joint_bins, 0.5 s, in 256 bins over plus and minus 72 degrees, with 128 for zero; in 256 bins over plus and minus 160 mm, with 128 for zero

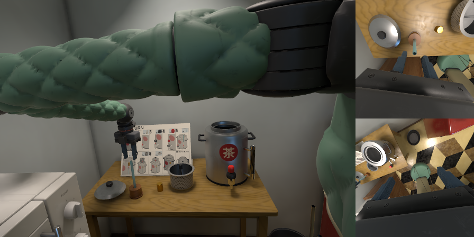R joints 119 29 -92 101 -63 96 -107, 687 1 705, 0 0 -100, 0 -100 0, 110. L joints 94 100 -114 104 84 -71 -2, 490 783 211, 0 0 -100, -11 -99 0, 40. Torso joints 801. Base. Camera -262 317 595, 93 27 -25, 26 -96 -8

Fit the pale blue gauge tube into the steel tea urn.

128 128 128 128 128 128 128 255 124 125 125 125 128 135 128 92 128 128 128 128
